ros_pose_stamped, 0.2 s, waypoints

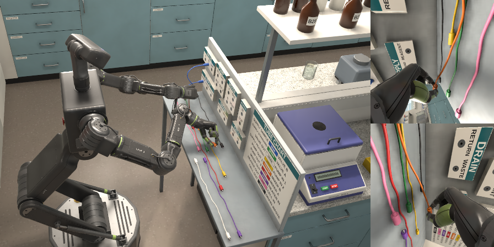R 599 -151 62, 21 -77 -60, 97 25 2, 2, tips 15 35 124, 16 59 125, 7 45 63, -10 43 56, -22 42 51. L 592 245 57, 19 77 -60, -97 24 0, 2, tips 15 -35 124, 16 -58 125, 7 -45 62, -10 -42 56, -22 -42 51. Base. Camera -13 -1401 1373, 26 71 -66, 96 -28 7
right_pose: {position: {x: 0.5991, y: -0.1511, z: 0.0622}, orientation: {x: 0.549, y: 0.705, z: -0.267, w: 0.360}}
right_gripper: {position: 0.0016}
right_thumb: {thumb_x: 0.0149, thumb_y: 0.0354, thumb_z: 0.1239}
right_index: {index_x: 0.0158, index_y: 0.0590, index_z: 0.1250}
right_middle: {middle_x: 0.0068, middle_y: 0.0450, middle_z: 0.0630}
right_ring: {ring_x: -0.0100, ring_y: 0.0431, ring_z: 0.0558}
right_little: {little_x: -0.0218, little_y: 0.0416, little_z: 0.0507}
left_pose: {position: {x: 0.5917, y: 0.2447, z: 0.0568}, orientation: {x: -0.554, y: 0.704, z: 0.273, w: 0.351}}
left_gripper: {position: 0.0017}
left_thumb: {thumb_x: 0.0147, thumb_y: -0.0351, thumb_z: 0.1241}
left_index: {index_x: 0.0157, index_y: -0.0583, index_z: 0.1255}
left_middle: {middle_x: 0.0067, middle_y: -0.0454, middle_z: 0.0623}
left_ring: {ring_x: -0.0099, ring_y: -0.0422, ring_z: 0.0558}
left_little: {little_x: -0.0217, little_y: -0.0417, little_z: 0.0505}
base: {forward: 0.0000, left: 0.0000, turn_left: 0.000}

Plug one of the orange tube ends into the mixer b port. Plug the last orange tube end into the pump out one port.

right_pose: {position: {x: 0.5574, y: -0.1469, z: 0.0872}, orientation: {x: 0.557, y: 0.699, z: -0.271, w: 0.357}}
right_gripper: {position: 0.0000}
right_thumb: {thumb_x: 0.0158, thumb_y: 0.0461, thumb_z: 0.1206}
right_index: {index_x: 0.0177, index_y: 0.0472, index_z: 0.1211}
right_middle: {middle_x: 0.0068, middle_y: 0.0450, middle_z: 0.0628}
right_ring: {ring_x: -0.0102, ring_y: 0.0434, ring_z: 0.0557}
right_little: {little_x: -0.0206, little_y: 0.0399, little_z: 0.0521}
left_pose: {position: {x: 0.5513, y: 0.2393, z: 0.0668}, orientation: {x: -0.562, y: 0.697, z: 0.274, w: 0.351}}
left_gripper: {position: 0.0001}
left_thumb: {thumb_x: 0.0158, thumb_y: -0.0480, thumb_z: 0.1196}
left_index: {index_x: 0.0175, index_y: -0.0456, index_z: 0.1208}
left_ring: {ring_x: -0.0094, ring_y: -0.0411, ring_z: 0.0568}
left_little: {little_x: -0.0211, little_y: -0.0409, little_z: 0.0512}
base: {forward: 0.0000, left: 0.0008, turn_left: 0.000}
